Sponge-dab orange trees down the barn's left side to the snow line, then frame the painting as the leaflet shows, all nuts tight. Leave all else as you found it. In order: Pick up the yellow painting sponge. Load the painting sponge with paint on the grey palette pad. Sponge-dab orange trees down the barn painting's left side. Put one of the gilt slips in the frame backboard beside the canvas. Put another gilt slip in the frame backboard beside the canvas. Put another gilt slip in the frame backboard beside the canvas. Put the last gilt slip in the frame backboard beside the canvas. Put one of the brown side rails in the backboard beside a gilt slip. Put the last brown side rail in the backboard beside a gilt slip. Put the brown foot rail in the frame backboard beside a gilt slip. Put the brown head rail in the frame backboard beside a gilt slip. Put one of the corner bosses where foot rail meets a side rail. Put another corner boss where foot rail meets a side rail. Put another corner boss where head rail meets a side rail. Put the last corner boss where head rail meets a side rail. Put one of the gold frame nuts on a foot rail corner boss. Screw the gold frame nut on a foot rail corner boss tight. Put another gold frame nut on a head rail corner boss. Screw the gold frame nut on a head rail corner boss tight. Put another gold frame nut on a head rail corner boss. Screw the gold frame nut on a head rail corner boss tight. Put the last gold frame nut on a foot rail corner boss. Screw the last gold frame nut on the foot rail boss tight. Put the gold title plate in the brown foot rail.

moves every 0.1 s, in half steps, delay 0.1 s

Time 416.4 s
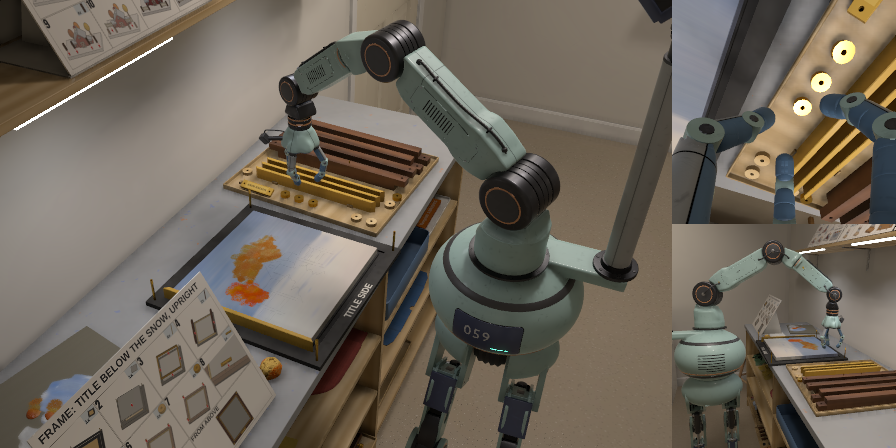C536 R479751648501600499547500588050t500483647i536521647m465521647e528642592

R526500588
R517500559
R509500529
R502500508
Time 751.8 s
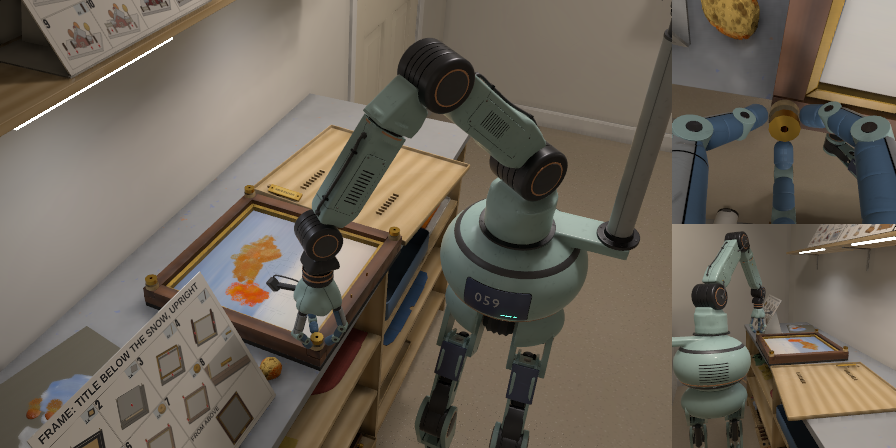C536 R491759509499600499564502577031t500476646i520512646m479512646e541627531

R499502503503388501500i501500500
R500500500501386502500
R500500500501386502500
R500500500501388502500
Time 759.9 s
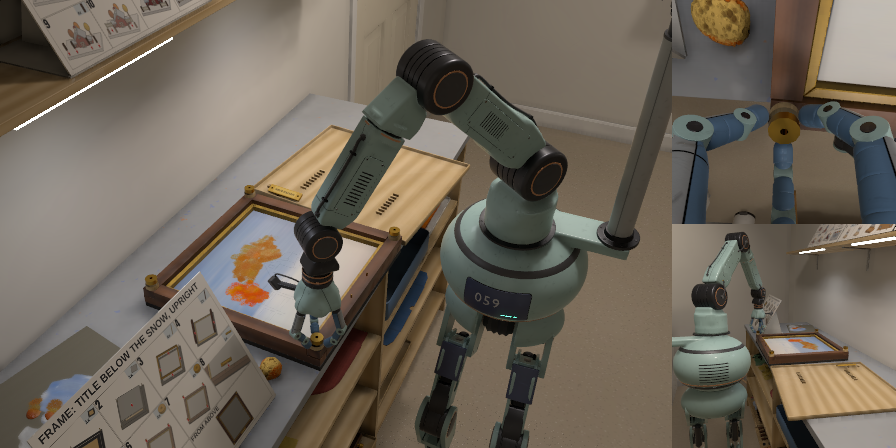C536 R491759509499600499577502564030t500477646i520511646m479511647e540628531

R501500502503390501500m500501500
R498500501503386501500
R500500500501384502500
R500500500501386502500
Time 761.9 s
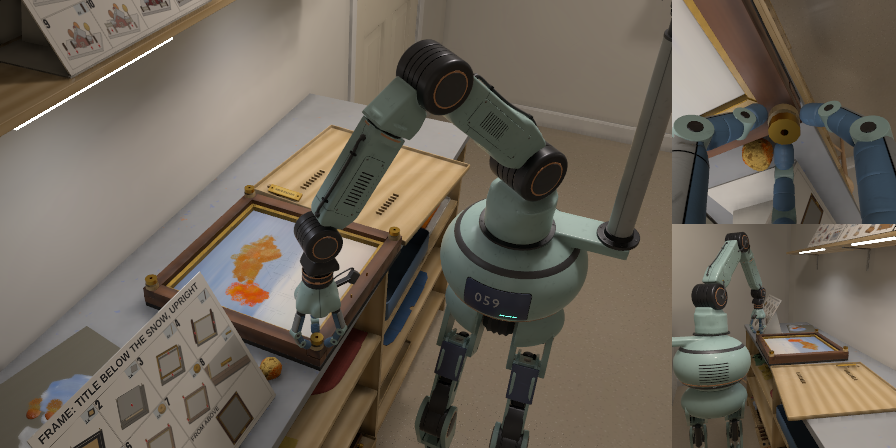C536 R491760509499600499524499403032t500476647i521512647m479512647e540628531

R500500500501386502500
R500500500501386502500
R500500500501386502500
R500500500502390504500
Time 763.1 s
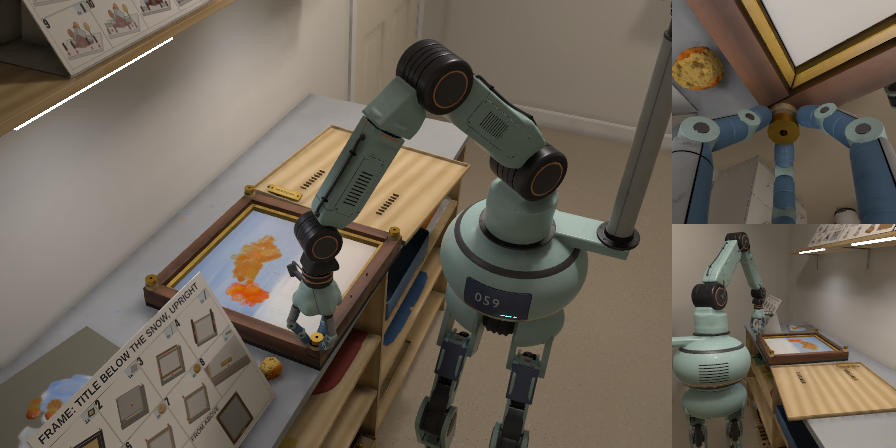C536 R491760509499600499600501508024t500480647i517510647m482511647e540628531

Rt500505497i493496496m507496496
Rt500508496i489493494m511493494
R500500500500506500500t500509496i488493494m512493494
R500500500500544500500
R500500500499588498500
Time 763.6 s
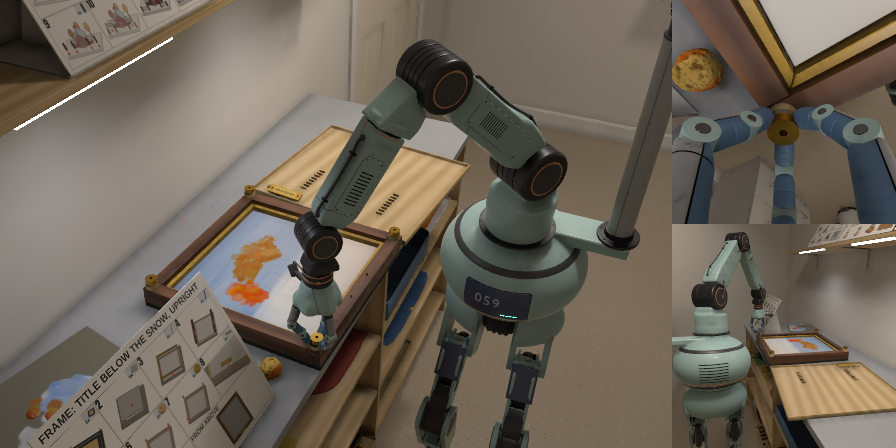C536 R491760509499600499600501502021t500482646i516509646m484510646e540628531

R500500500499610498500m510493495
R498500501499614498500
R498500501499616498500
R500500500499616498500
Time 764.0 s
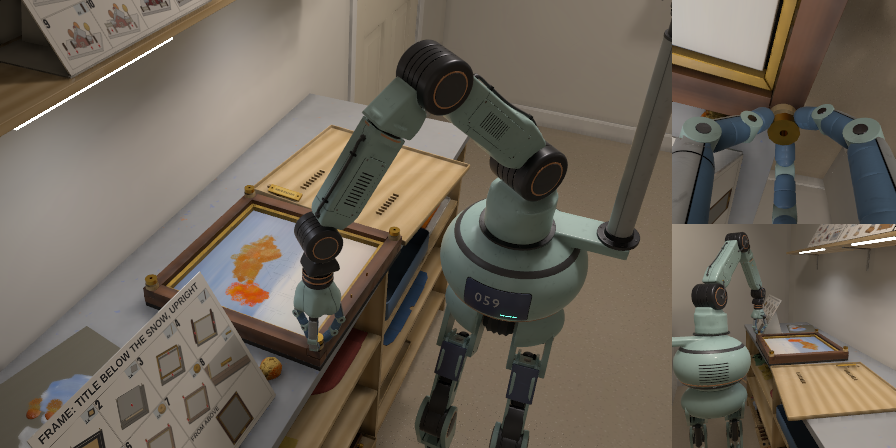C536 R491760509499600499569500428021t500482646i516509646m484511646e540628531

R500500500499614498500
R498500501499616498500
R498500501497614499500
R498500501497614499500i488494494m509491495
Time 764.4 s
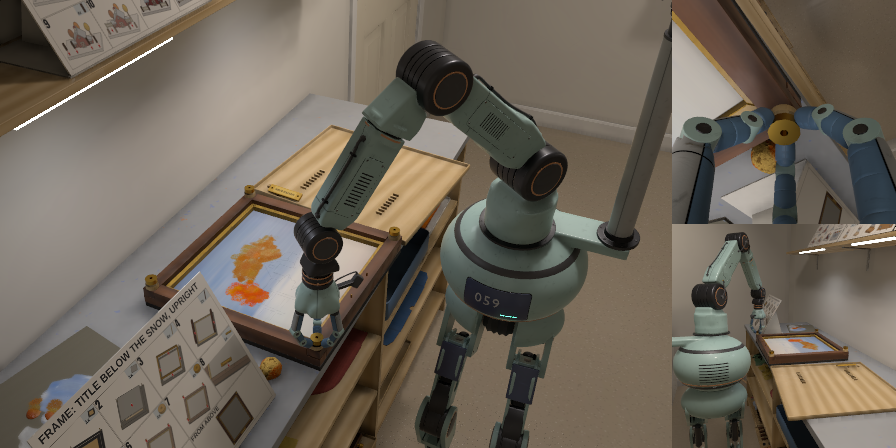C536 R491760509499600499488499401021t500482646i516509646m484511646e540628531

R498500501499614498500
R498500501499614498500
R501500502497614499500
R501500502497616499500
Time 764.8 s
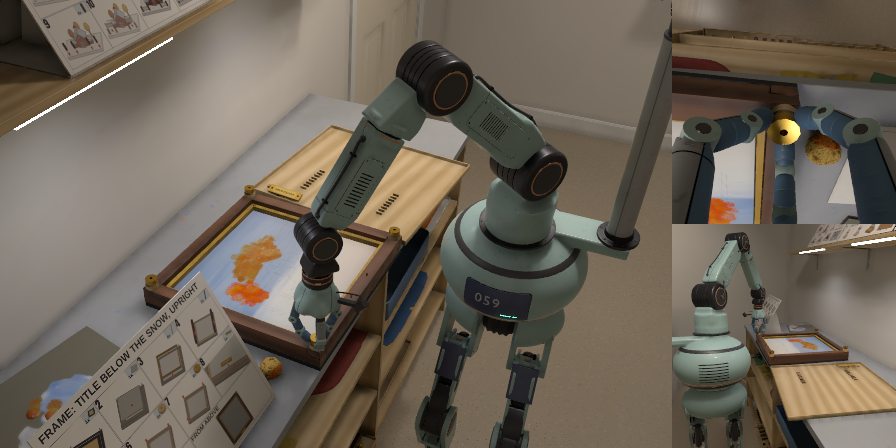C536 R491760509499600499417499445020t500482646i516509646m484510646e540628531

R499500503499616498500
R499500503499614498500
R501500502497616499500
R501500502497614499500
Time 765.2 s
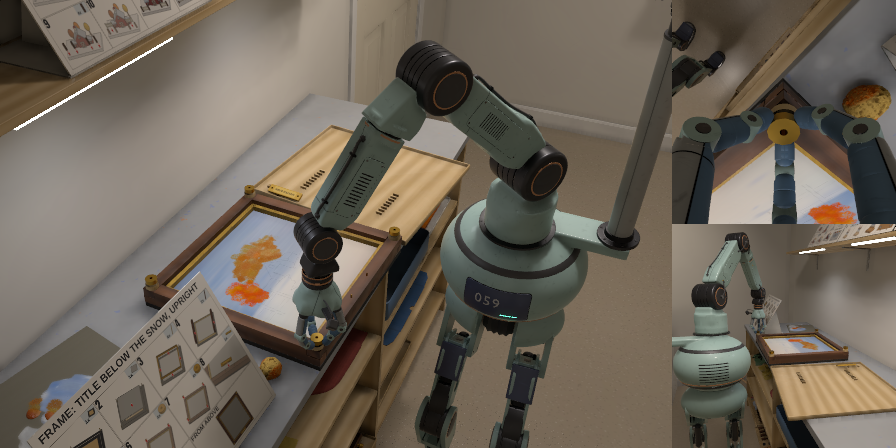C536 R491760509499600499404499529020t500482646i516509646m484510646e540628531

R501500502499614498500
R500500500499616498500
R500500500499616498500
R501498502497614499500
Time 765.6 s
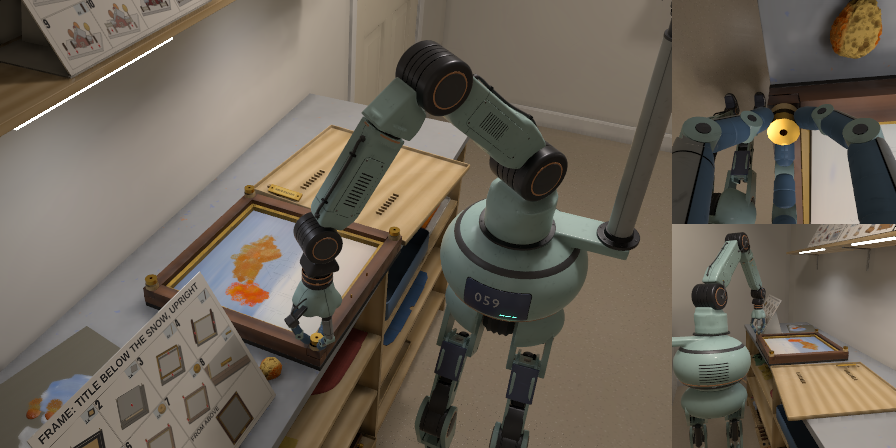C536 R491760509499600499461500592020t500482646i516509646m484510646e540628531

R501500502497614499500
R500500500499614498500
R500498500499614498500
R500498500499608498500
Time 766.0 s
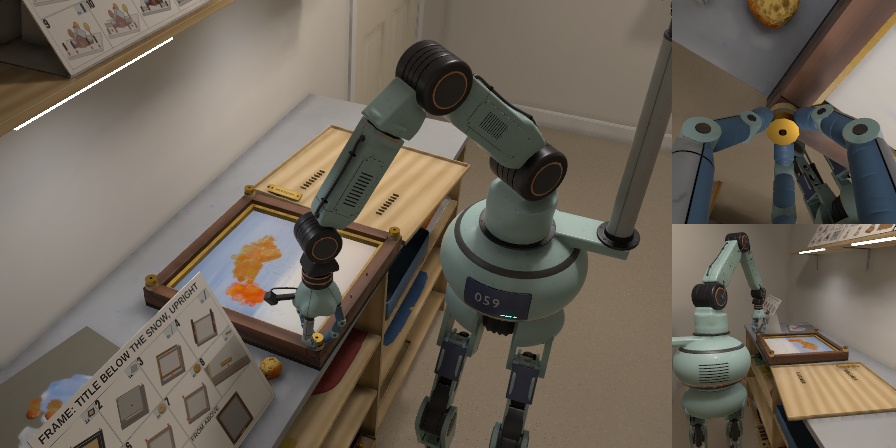C536 R491760509499600499546501589020t500481646i515509646m484509646e540628531

R500500500500570500500
R500500500500528500500
hold
hold
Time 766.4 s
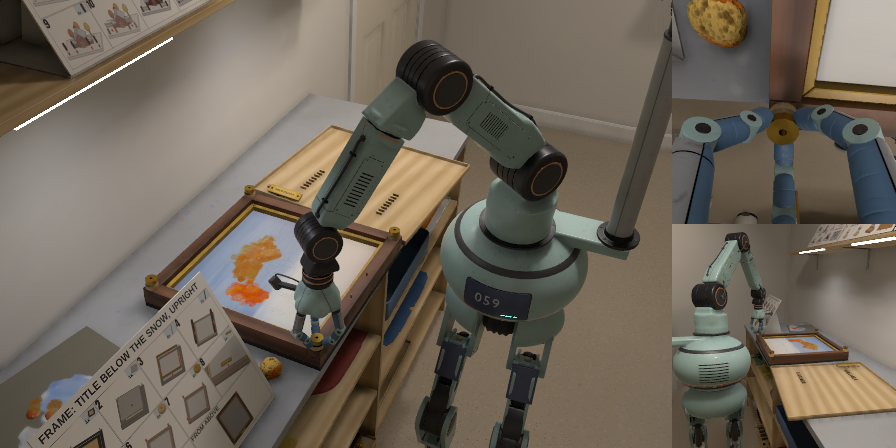C536 R491760509499600499579501562020t500481646i515509646m484509646e540628531

Rt500505498i494496497m505495497
Rt500501500i499500500m501500500
Rt500498500i502501500m498501500
Rt500496500i503502500m497502500
Ri503502500m497501500
Rm498501500
Rt500499500i502501500
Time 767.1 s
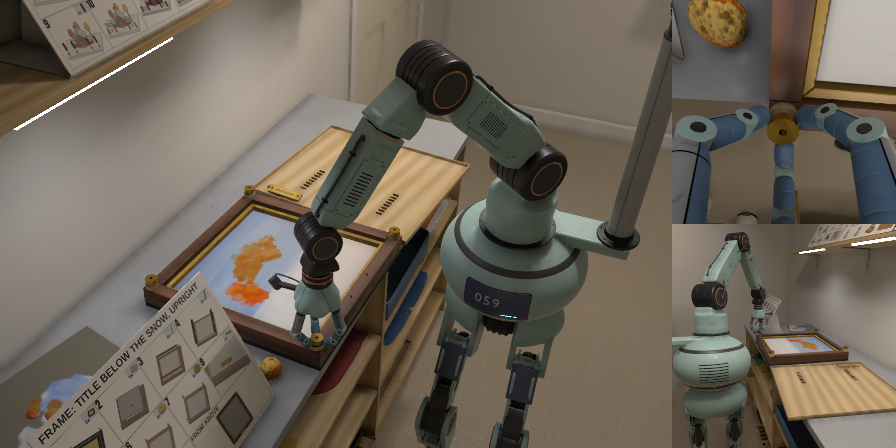C536 R491760509499600499579501562029t500477647i519511646m480511646e540628531

Rt500499500i502501500m499501500
R500500500500478500500t500499500
R500500500501432502500
R500500500501398502500
R500500500501386502500
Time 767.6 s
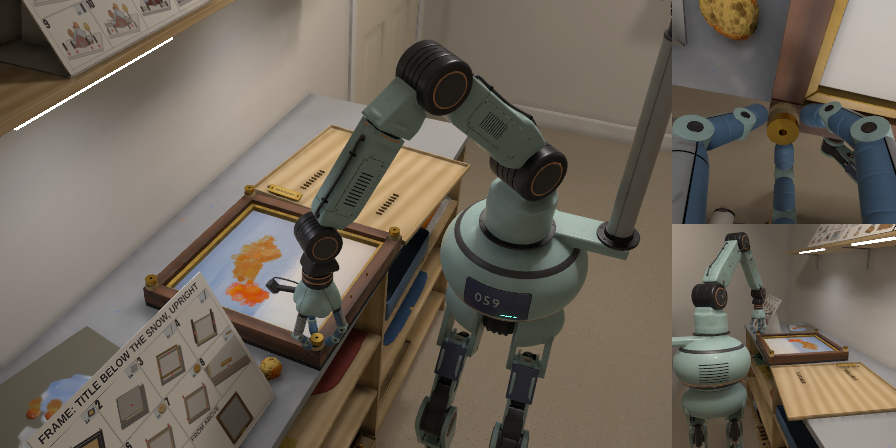C536 R491760509499600499562501578032t500476647i521512647m479512646e540628531

R500500500501386502500
R500500500503386501500
R500500500503386501500
R500500500501384502500
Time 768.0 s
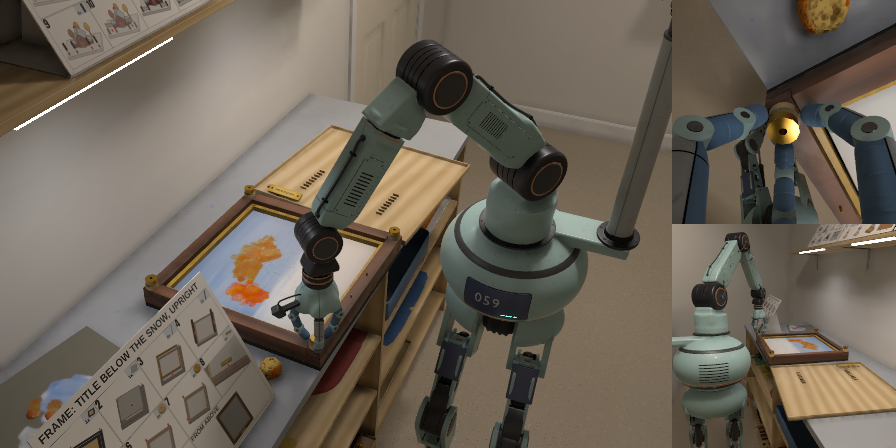C536 R491760509499600499480500598032t500476647i521512647m479512646e540628531

R500500500501384502500
R498500501501386502500
R500500500501386502500
R500500500503386501500
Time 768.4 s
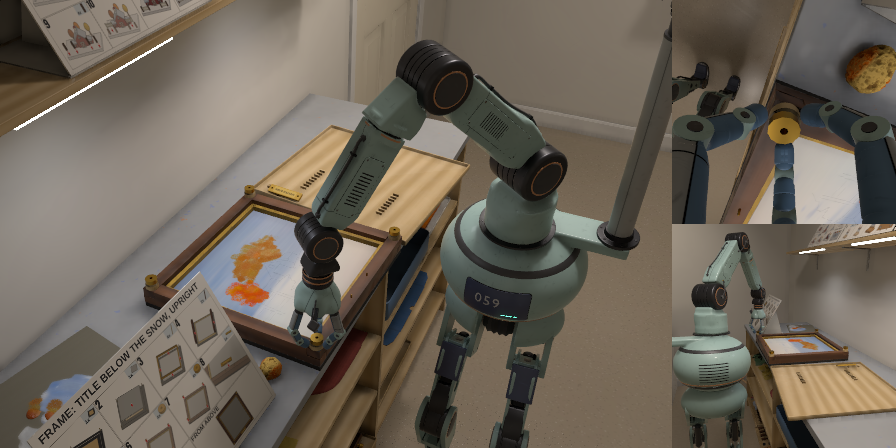C536 R491760509499600499412499547032t500476647i521512647m479512646e540628531

R500500500503386501500
R500500500501384502500
R500500500501386502500
R500500500503386501500
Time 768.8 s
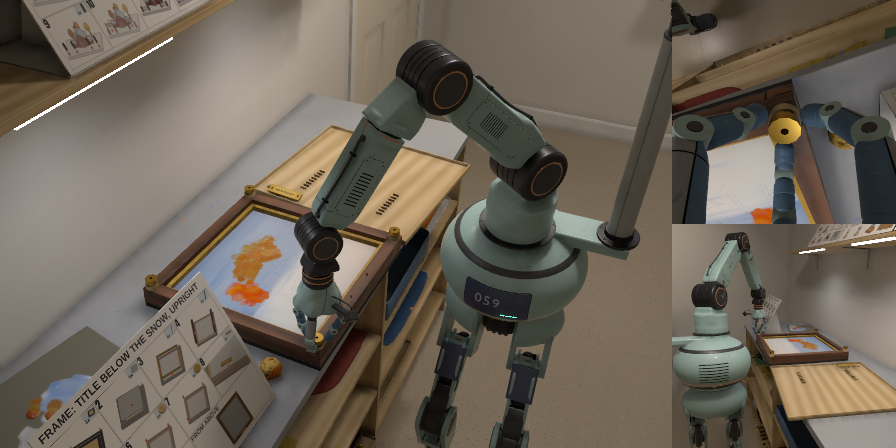C536 R491760509499600499408498462032t500476647i521512647m479512646e540628531

R500500500503386501500
R500500500501386502500
R500500500501386502500
R500500500503386501500
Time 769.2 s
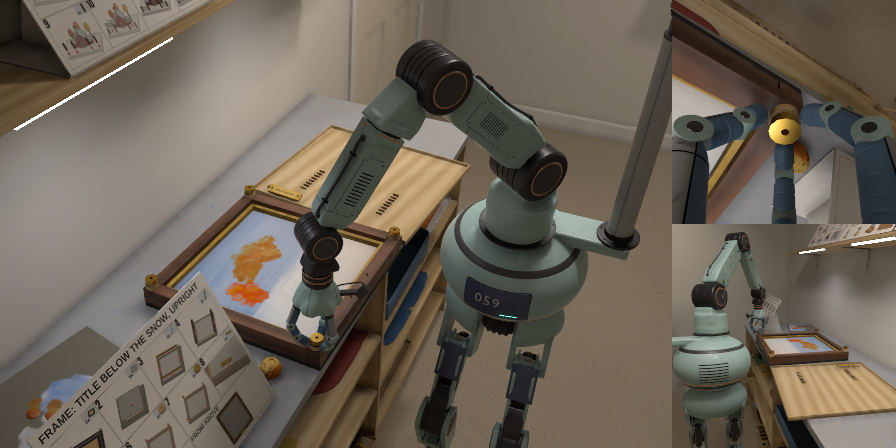C536 R491760509499600499470499404032t500476647i521512647m479512646e540628531

R500500500503386501500
R500500500501386502500
R500500500501384502500
R500500500501388502500
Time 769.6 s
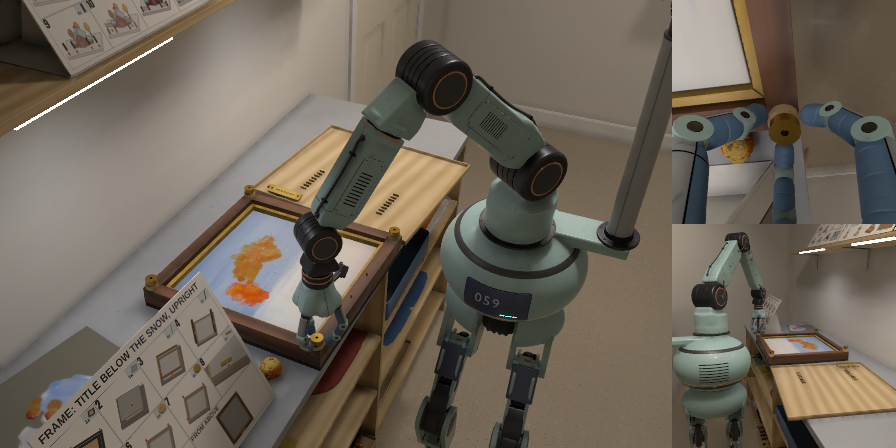C536 R491760509499600499555500416032t500476647i521512647m479512646e540628531

R500500500501386502500
R500500500501386502500
R500500500501408502500
R500500500501452502500
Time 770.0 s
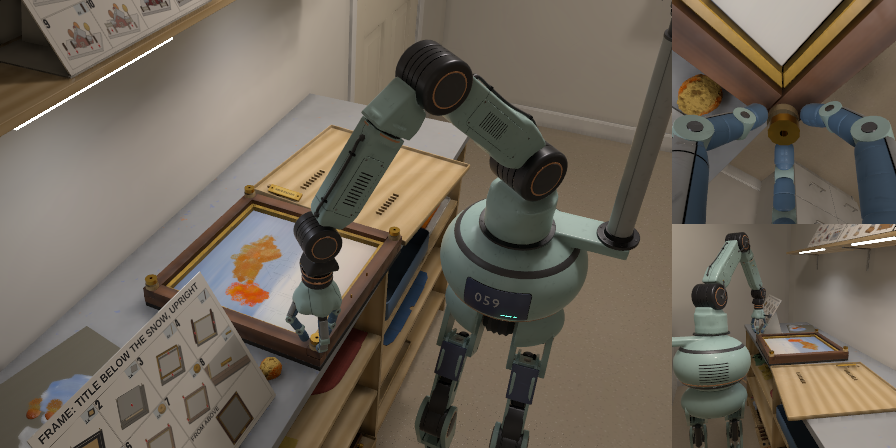C536 R491760509499600499599500487032t500476647i521512647m479512646e540628531

hold
hold
Rt500505500i496497500m504498500
hold
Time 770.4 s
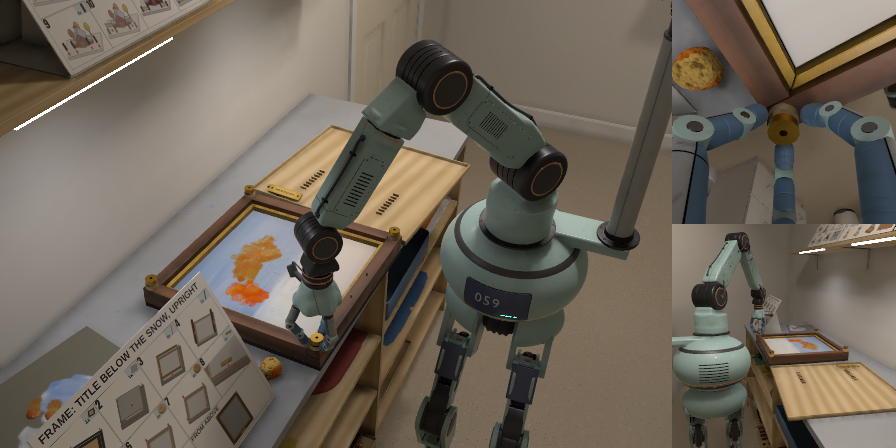C536 R491760509499600499600501509032t500476647i521512647m479512646e540628531

Rt500505500i496497500m504497500
Rt500501499i498499499m501499499
Rt500504498i494497497m505497497
Rt500508496i491495495m509494495
R500500500500506500500i490494495m510494495
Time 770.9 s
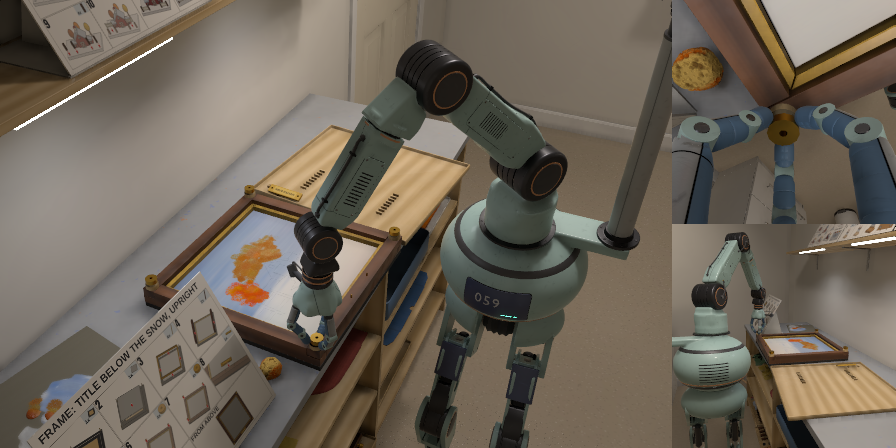C536 R491760509499600499600501508022t500481646i516509646m483510646e540628531

R500500500500544500500i491495496
R500500500499588498500
R500500500499608498500
R500500500499614498500t500508497i489496495m510493495
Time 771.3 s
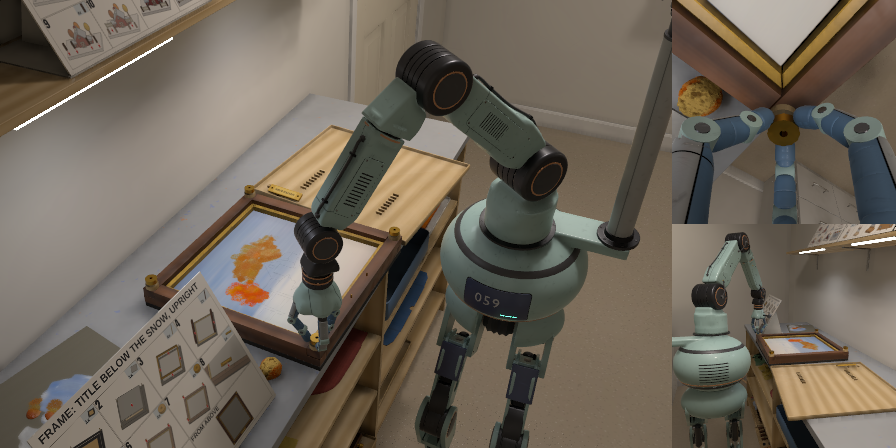C536 R491760509499600499594501465021t500482646i516508646m484511645e540628531

R500500500499616498500i488496495m510492495
R500500500497614499500
R500500500497616499500
R498500501499616498500
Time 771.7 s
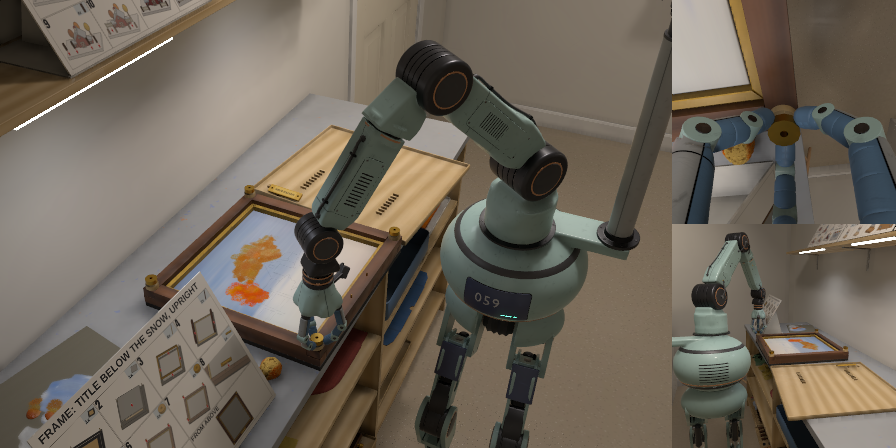C536 R491760509499600499533499406021t500482646i516509646m484511646e540628531

R498500501499616498500
R498500501497614499500
R498500501497616499500
R498498501499614498500
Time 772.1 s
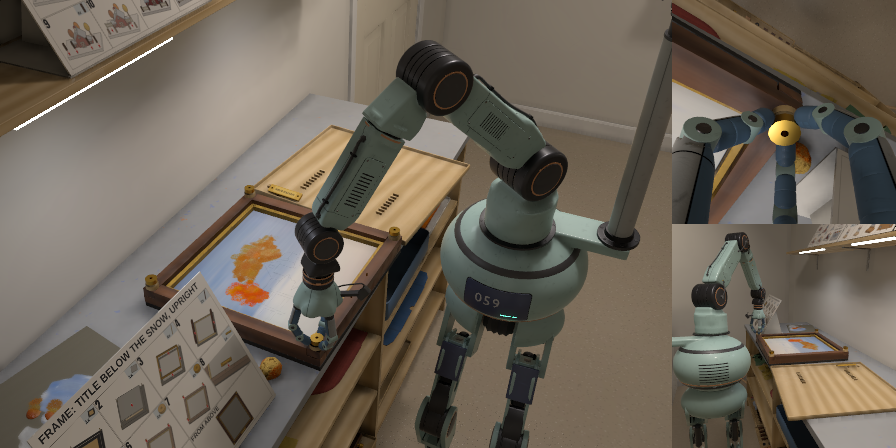C536 R491760509499600499439498421021t500483646i517509646m485511646e540628531

R498500501499614498500i487496494m509491495
R498500501497614499500
R499498503497614499500
R499500503499616498500
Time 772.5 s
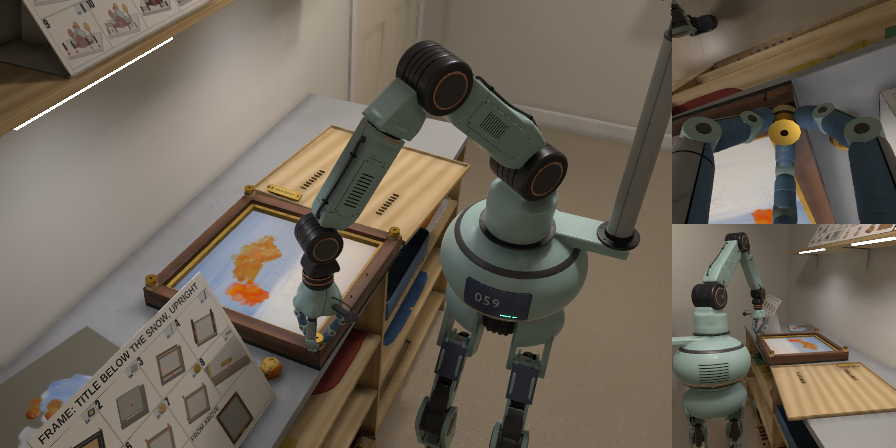C536 R491760509499600499401499484021t500482646i517509646m485510646e540628531

R499500503499616498500
R499498503497616499500
R499500503497616499500
R499500503499614498500
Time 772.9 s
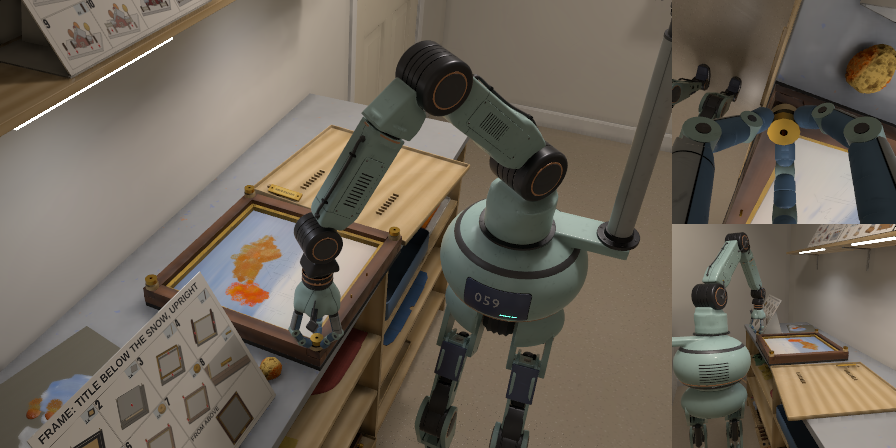C536 R491760509499600499433500574021t500482646i517508646m485510646e540628531

R501498502499614498500
R501500502499616498500
R501500502499616498500
R501498502499614498500
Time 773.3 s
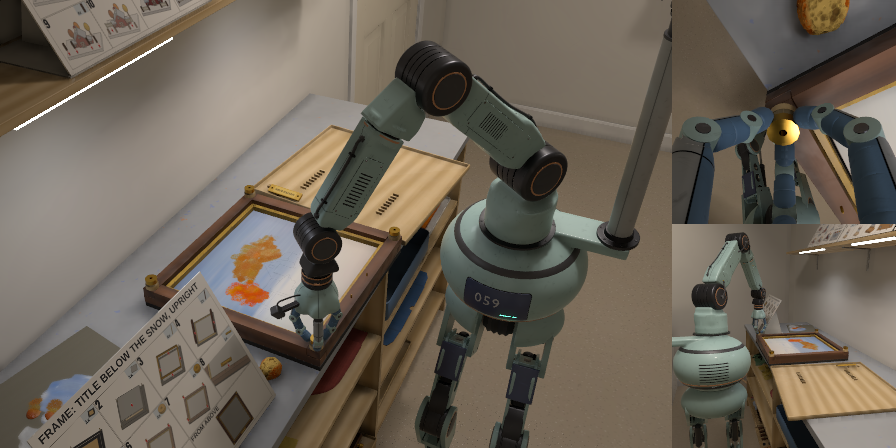C536 R491760509499600499503501600021t500482646i516508646m484510646e540628531

R501498502499614498500t500509496i487497494m508492495
R501500502500610500500
R500498500500572500500
R500498500500526500500
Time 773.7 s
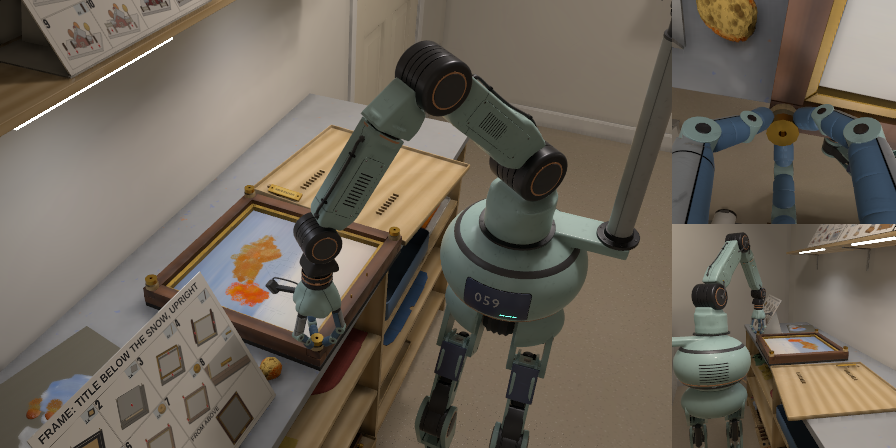C536 R491760509499600499574501567021t500482646i515509646m483509646e540628531

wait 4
Ri489496495m510492494
R503498501
hold
hold
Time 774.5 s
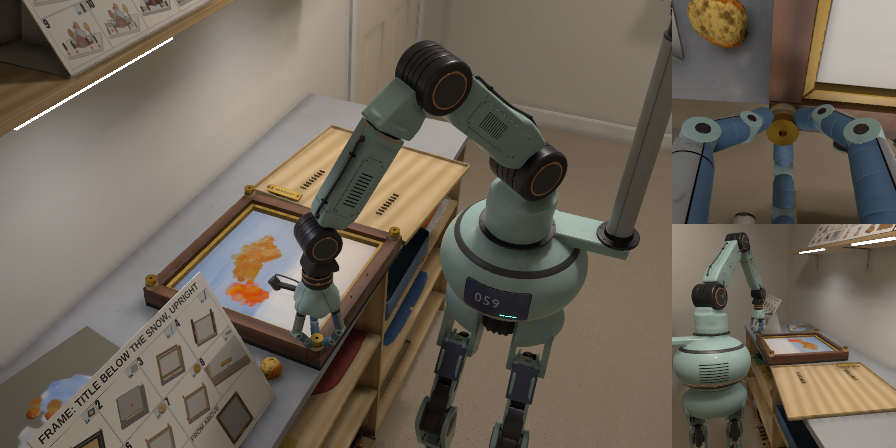C536 R491760509499600499578501563021t500481646i516509646m483509646e540628531

Rt500505498i494498498m506496498
Rt500501500i499500500m501500500
Rt500498500i502501500m498501500
R500498500t500496500i503502500m497502500
hold
Rm499500500
R500500500t500499500i502501500m499501500
Rt500499500i502501500
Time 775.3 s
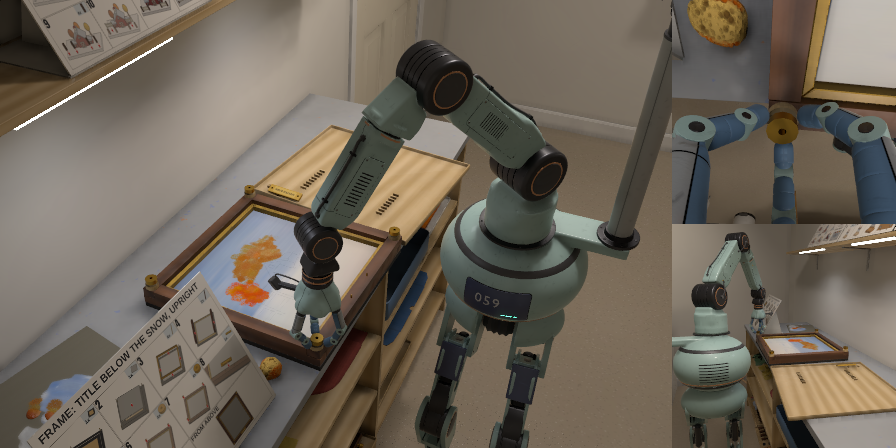C536 R491760509499600499578501563029t500477647i519511646m480511646e540628531

R500500500500478500500t500499500m499501500
R500500500500432500500i501501500
R500500500501398502500
R500500500501388502500
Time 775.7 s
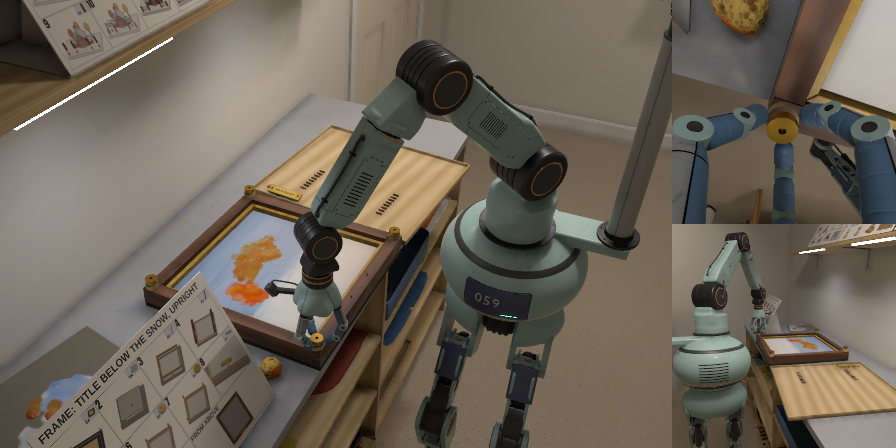C536 R491760509499600499552501585031t500476647i521512646m479512646e540628531

R502500499501386502500
R500500500501386502500
R500500500501386502500
R500500500501386502500
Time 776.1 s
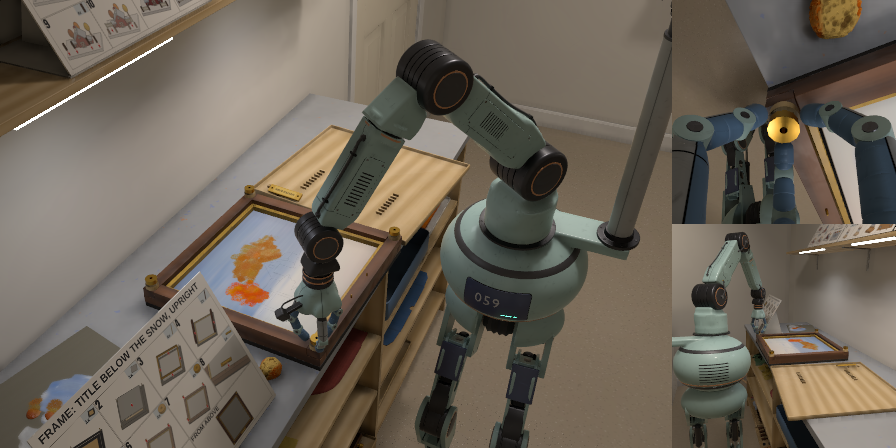C536 R491760509499600499468501595032t500476647i521512646m479512646e540628531

R500500500503386501500
R500500500503386501500
R500500500501384502500
R500500500501388502500
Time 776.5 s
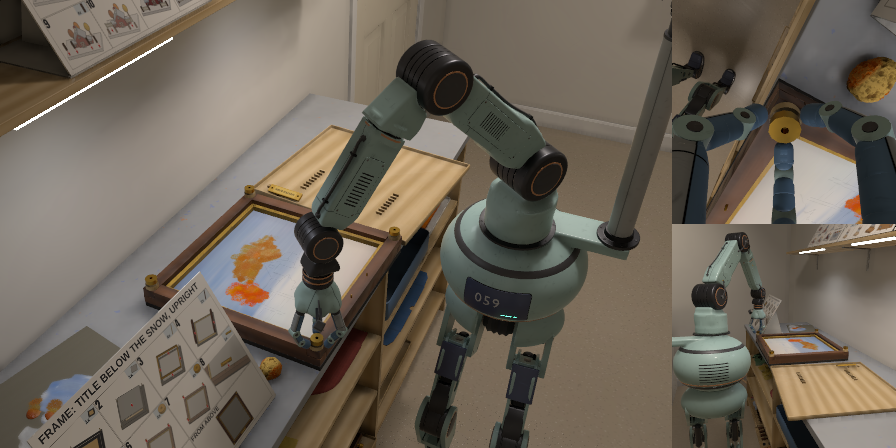C536 R491760509499600499407499536032t500476647i521512646m479512646e540628531

R500500500501388502500
R500500500503384501500
R500500500503386501500
R500500500501386502500
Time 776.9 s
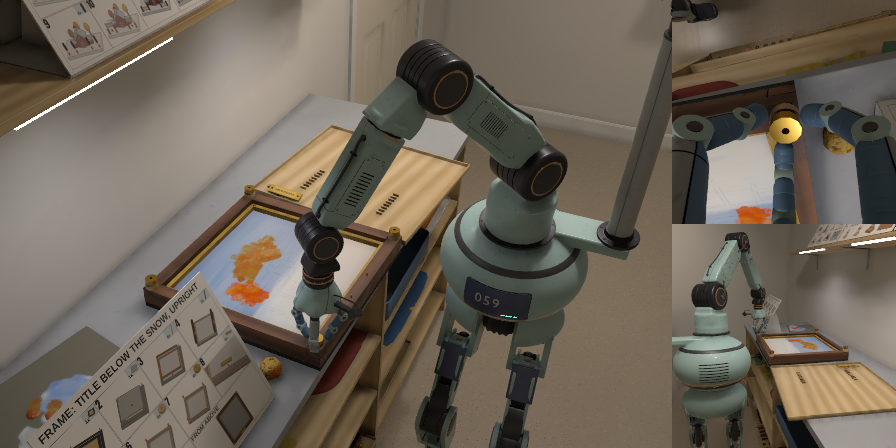C536 R491760509499600499412499452032t500476647i521512646m479512646e540628531

R500500500501386502500
R500500500503388501500
R500500500503386501500
R500500500501384502500
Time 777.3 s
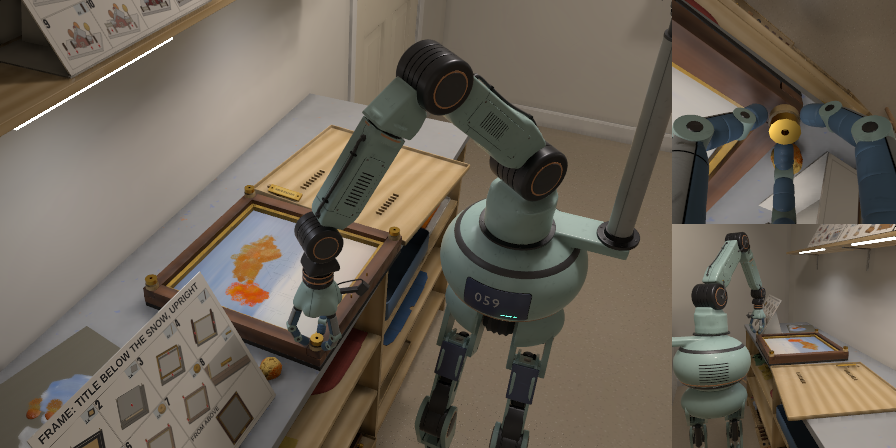C536 R491760509499600499481499402032t500476647i521512646m479512646e540628531

R500500500501386502500
R500500500501386502500
R500500500503384501500
R500500500503386501500
